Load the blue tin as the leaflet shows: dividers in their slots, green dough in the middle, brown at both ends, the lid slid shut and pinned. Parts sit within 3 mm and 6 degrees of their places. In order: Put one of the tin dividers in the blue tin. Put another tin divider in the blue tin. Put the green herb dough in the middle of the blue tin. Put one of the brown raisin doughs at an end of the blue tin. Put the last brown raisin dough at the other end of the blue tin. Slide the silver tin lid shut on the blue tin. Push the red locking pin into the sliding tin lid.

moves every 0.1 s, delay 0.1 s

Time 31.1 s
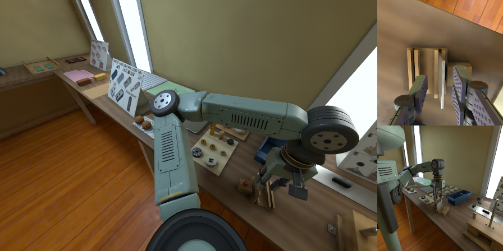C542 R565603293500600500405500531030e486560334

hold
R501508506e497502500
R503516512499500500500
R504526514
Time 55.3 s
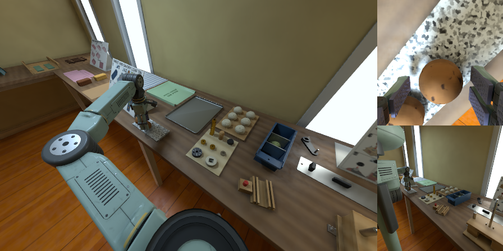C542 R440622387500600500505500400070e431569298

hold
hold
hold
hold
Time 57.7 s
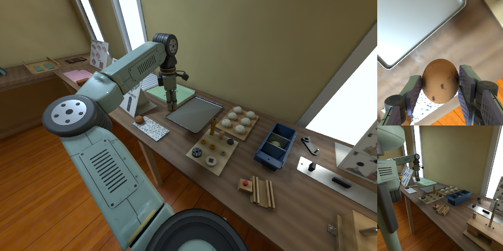C542 R487586382499600500524500403044e445547306

R558500492499493500500
R558500493500493499500
R558500492500493499500
R557500493500493499500
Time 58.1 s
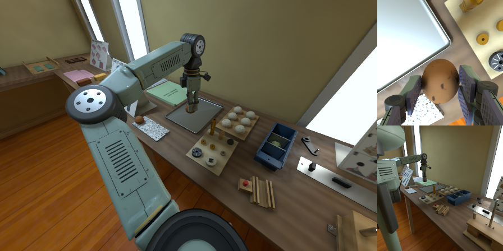C542 R508586379500600500533500406044e452545311

R557500493500494500500
R557499493500494500500
R558499493500493500500
R558500493500493499500
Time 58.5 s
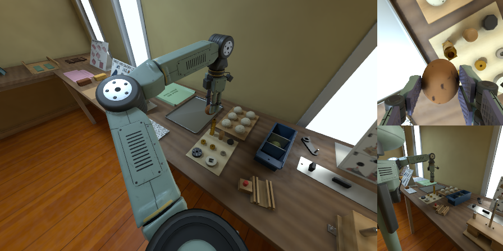C542 R531586376499600499542500409044e465543319

R558500493501493499500
R557500492501493499500
R557499492500493500500
R557499493500493500500
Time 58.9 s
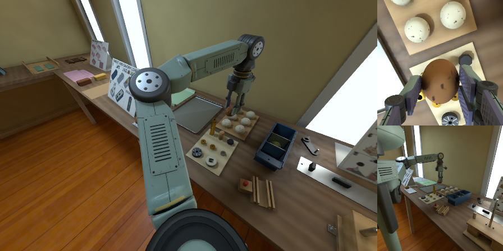C542 R558586373500600500552500415044e486541326

R557500493500493500500
R557500493501493499500
R558500492501493499500
R556500493501493500500
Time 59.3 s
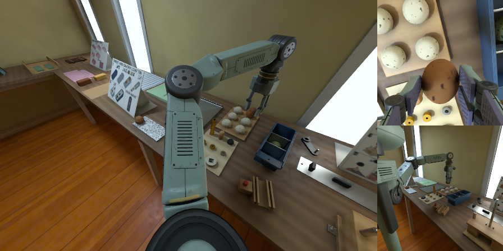C542 R582586370500600499561500421044e507541329

R557500493500494500500
R557500493500494499500
R557502493501493499500
R555506493501493500500
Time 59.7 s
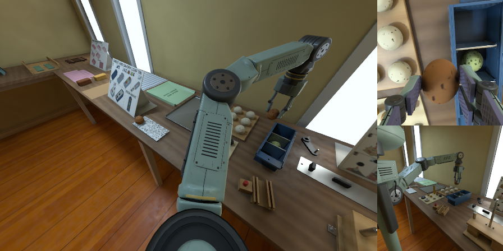C542 R606586367500600499568499427044e532544326

R545521495501495500500
R534535497501496499500
R517537500
R505529500
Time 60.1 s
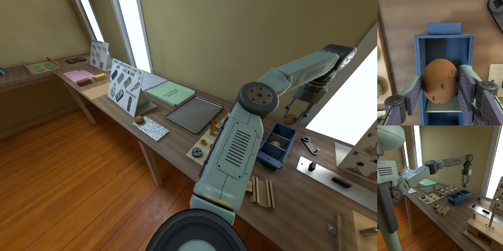C542 R622594365499600499573500432044e545550322

R499516501
R499505501
hold
hold
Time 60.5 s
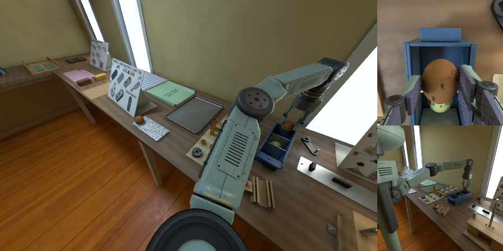C542 R624602365500600500574500432044e544553324

R500511500
R500522500
R500531500
R500533500
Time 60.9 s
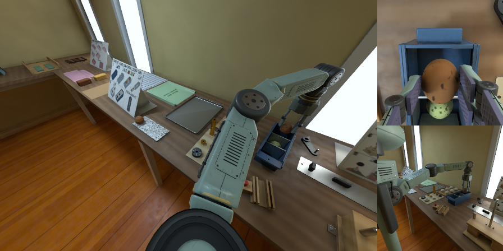C542 R624607365500600500573500432044e543555325

R500532500
R500529500
R499521500
R500514500
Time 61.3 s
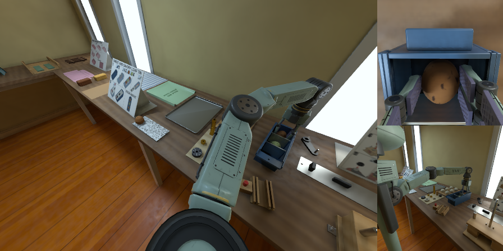C542 R624620365500600500573500432044e542561327

hold
R500502500
hold
hold
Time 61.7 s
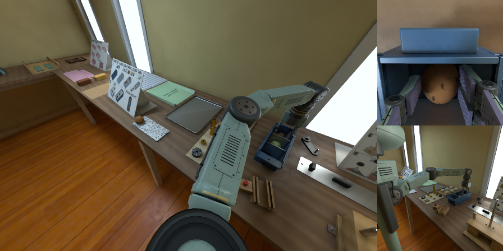C542 R624623365500600500573500432044e541562328

R500497500500500500504
R500495500
R500493500
R500494500
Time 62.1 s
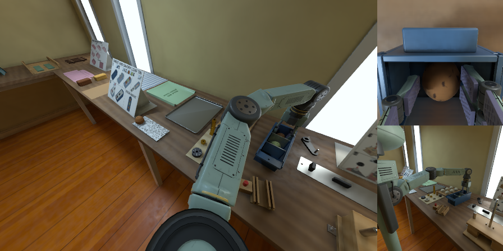C542 R624621365500600500574500432048e541562328

hold
hold
hold
R500488500
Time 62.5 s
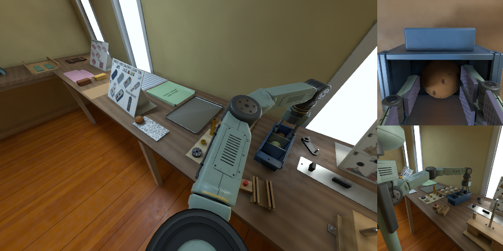C542 R624620365500600500573500432048e541561328

R499475500
R495464502
R486464506500500500522
R470474513
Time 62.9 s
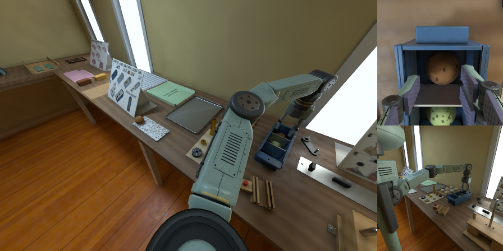C542 R621608366500600500573500432048e540555327

R456487518
R449497521
R448499521
R447500522
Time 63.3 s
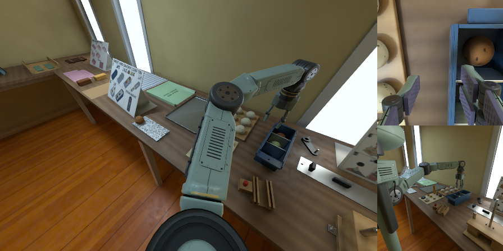C542 R604605373501600500574500432049e527552330

R448500521
R449500521
R448500522
R448500522
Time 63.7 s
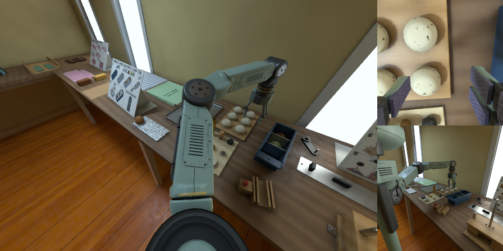C542 R583604382501600500574500432070e508551333

R448500521
R449500521
R447500522500499501500
R447500522
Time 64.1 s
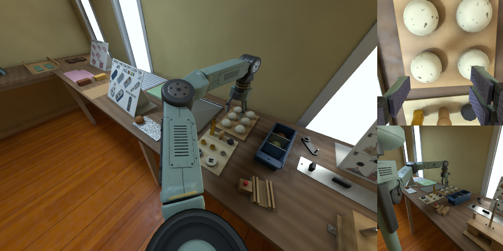C542 R558604392500600500574500433070e491551332

R448500520
R448500518
R447500516
R445500514
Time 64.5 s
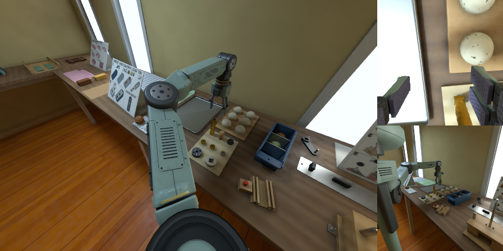C542 R536604399500600500574500433070e479552329

R445499511
R446499507
R445500504
R443501502
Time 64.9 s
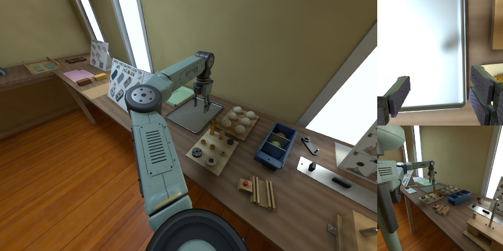C542 R513604403500600500574500433070e468552325

R443500500
R445500499
R444500498e477498485
R444501498
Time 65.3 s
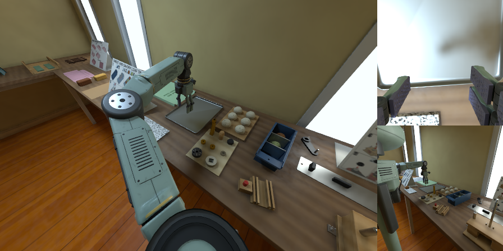C542 R490604402500600500574500433070e457552318

R443500498
R445500498
R444500498
R444500499
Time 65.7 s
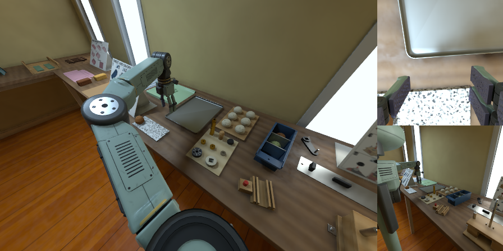C542 R466604401500600500574500433070e449553313

R444501498
R443501498
R443501498
R446505499
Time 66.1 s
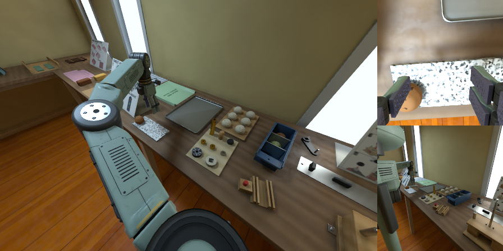C542 R443604400501600500574499433070e446556311

R449512499
R466521499
R482524500
R494517500
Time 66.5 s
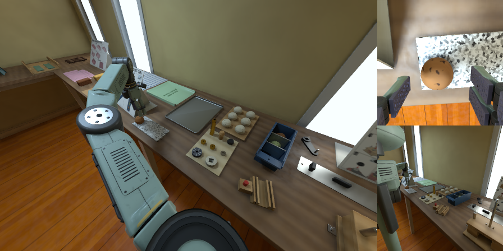C542 R428610400501600500574499433070e445559312

hold
hold
hold
R499509498
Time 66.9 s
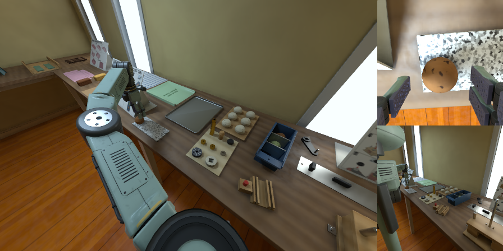C542 R427613400500600500574500433070e444561311

R497518496
R497521497
R499517499
R500510500
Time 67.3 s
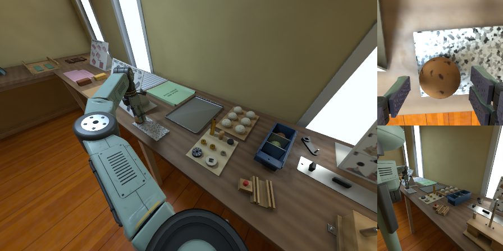C542 R426620399500600500574500433071e442564310

hold
hold
R500500500500500500473
hold
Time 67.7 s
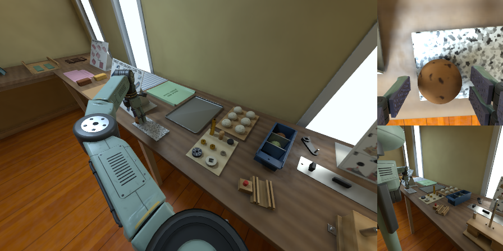C542 R426621399500600500574500433069e441565309

hold
hold
hold
hold
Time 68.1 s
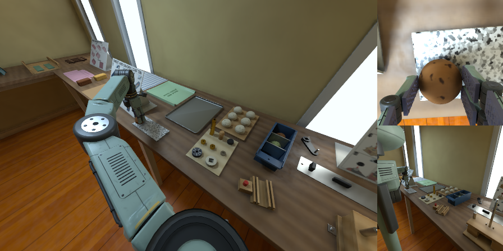C542 R426621399500600500574500433049e441565310

hold
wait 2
R500500500500500500497
hold
hold
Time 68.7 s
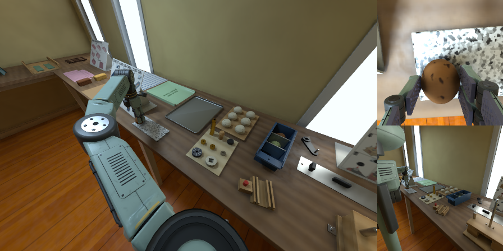C542 R426621399500600500574500433044e441565309

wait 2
R500489500
R501475500
R503459498
R509451494
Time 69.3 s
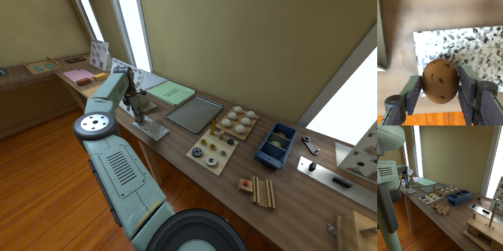C542 R426617398500600500574500433044e442563310

R521459485
R534472476
R542486470
R546494467
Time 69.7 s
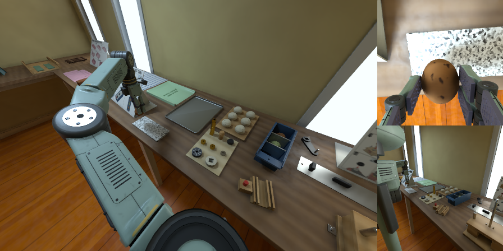C542 R434601393500600500574501433044e439553303

R549500466
R549500466
R549500466e491495482
R548500466e491502487
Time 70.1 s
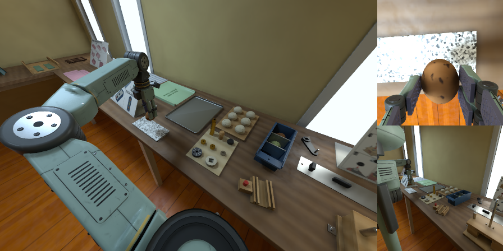C542 R454599379499600501574501433044e433547292

R549501466
R548500467
R548500467
R549500467e498506502
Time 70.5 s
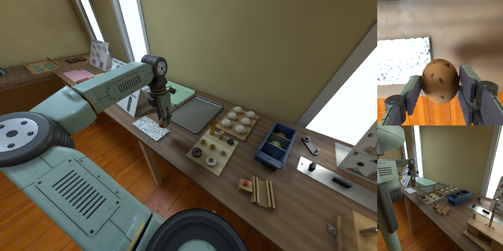C542 R476599364499600501574501433044e431545286

R550500468e500509508
R550500471
R554500472
R553500477e513506525
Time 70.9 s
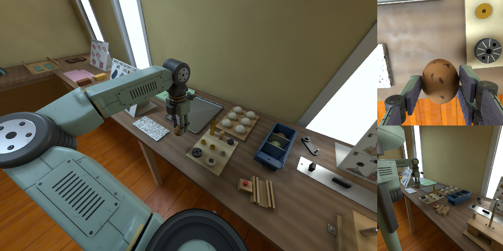C542 R497599351499600501574501433044e433546289

R555500481e518508532
R556501485
R557500488e530500536
R558500490e534506540
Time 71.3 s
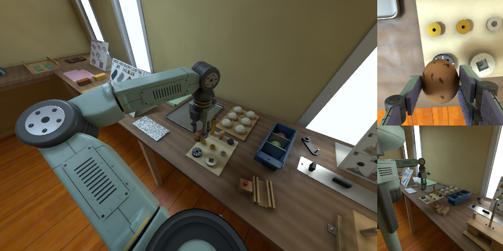C542 R516599344499600500574501433044e439546299

R559500493e539503539
R558500494
R558500494
R557500494e547507532
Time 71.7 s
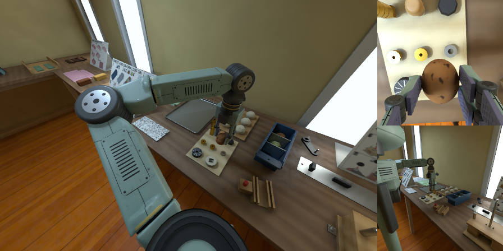C542 R541599341499600500574500433044e455546315

R557500494e549511530
R558501493
R558500493
R557499494
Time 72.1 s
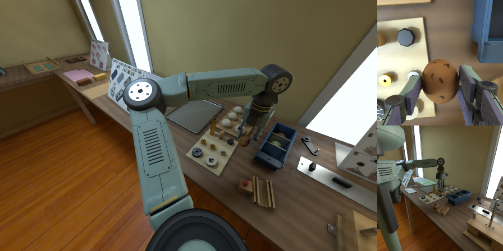C542 R565599338499600500574500433044e476547326

R556500494
R554502494
R543504495
R531506497500501499500
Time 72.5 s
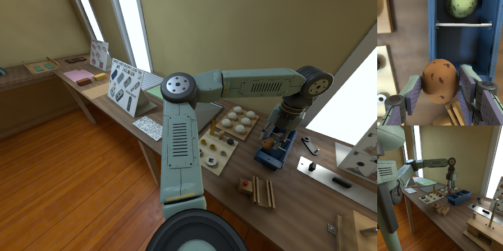C542 R591600336499600500574500433044e503546331

R515505499
hold
hold
hold
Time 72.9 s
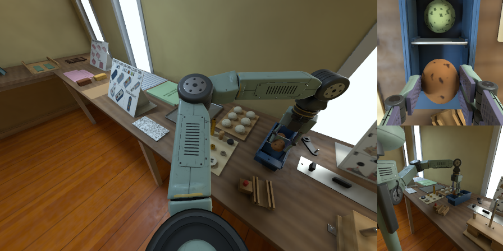C542 R596601335500600499574500432044e506547331

R500510501
R500521501
R500530501
R500532500
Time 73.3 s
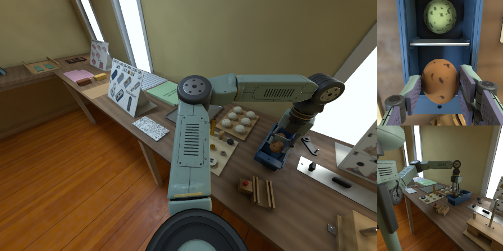C542 R596606335500600500574500432044e506549332

R500532500
R500528500
R500522500
R500514500
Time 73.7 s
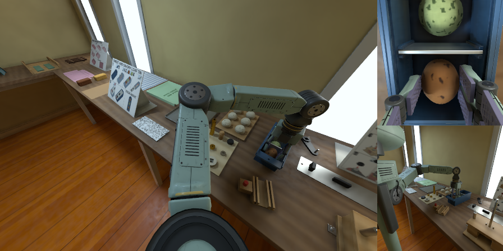C542 R596619335500600499574500432044e506555334

R500506500
hold
R500500500
hold
R500500500500500500504
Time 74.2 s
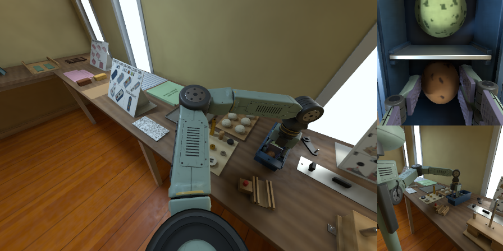C542 R596623335500600500574500432044e506556335

R500497500
R500495500
R500493500
R499494500
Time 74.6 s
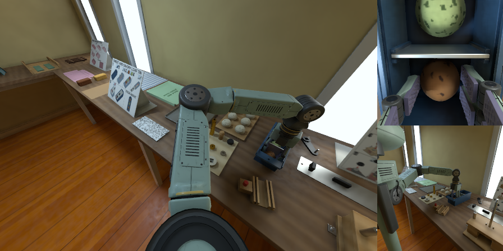C542 R596621335500600500573500432048e506556334

hold
R500499500
hold
hold
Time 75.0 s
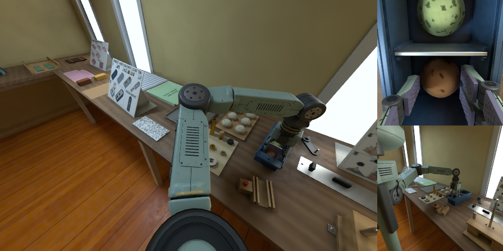C542 R596620335500600500573500432048e506555334

R500489500
R500477500
R503467498501502500500
R508465496500505500500
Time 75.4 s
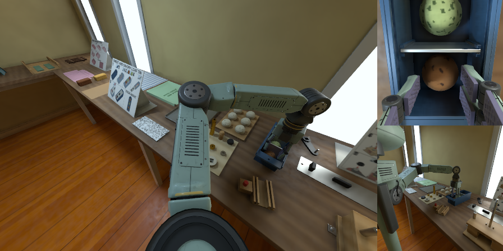C542 R596614335500600500573500432048e506553334

R516473492500511500500
R523486489500516500500
R527496487500519500500
R528499486500519500500
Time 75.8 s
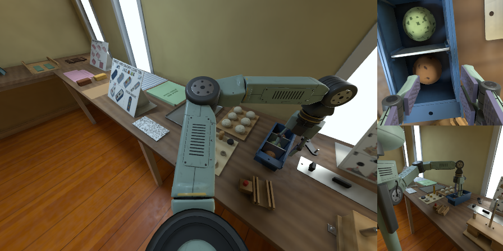C542 R605604331500600500558500418048e515549332

R528500486500519500500
R527500487500519500500
R527500487500519500500
R527500487501519500500
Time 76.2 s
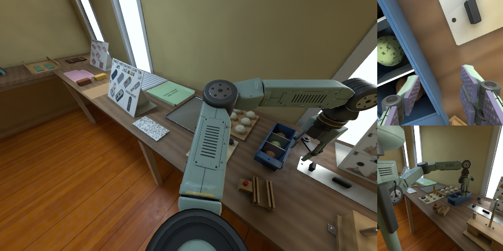C542 R615604326500600500536500407048e524551331

R527500486501519500500
R527501487500518499500
R527501487500518499500
R526500487500519500500
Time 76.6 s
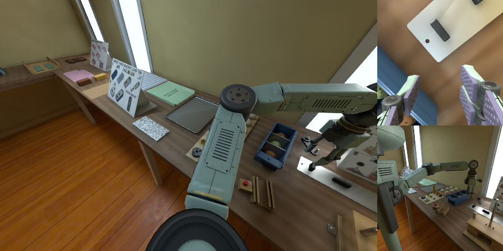C542 R628604320500600500507500400048e538553327

R527499486500519500500
R527500487500519499500
R527500487500519499500
R527500486500519499500
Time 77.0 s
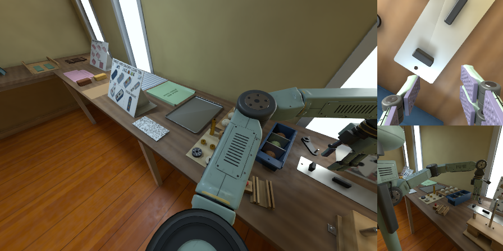C542 R638604316500600500483500402048e547555323

R528500486501519500500
R527501487501518500500
R527502487500518500500
R527504487500519499500
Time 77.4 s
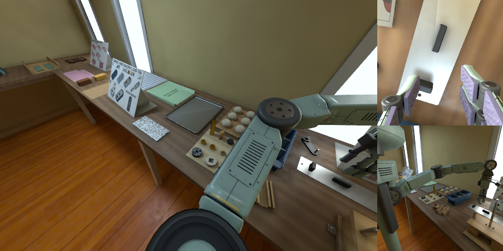C542 R651605309499600500454499411048e562557314

R526511487500518499500
R525520488500517499500
R518527491500512499500
R509527496501507499500
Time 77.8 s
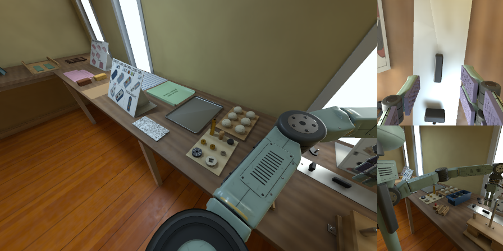C542 R660612304500600499434499425048e571562307

R503518499
hold
hold
R500500500
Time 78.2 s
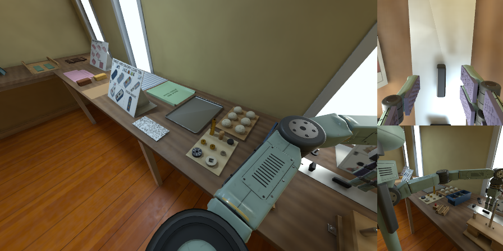C542 R661616304500600500432500426048e571564307

R499501501
R497506503
R494513505500500500484
R493520505
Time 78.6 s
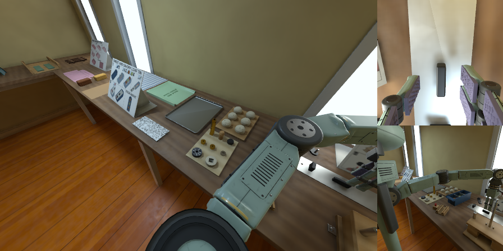C542 R660619305500600500432500426047e570565309

R494524504
R497522503
R499517501
R500508500
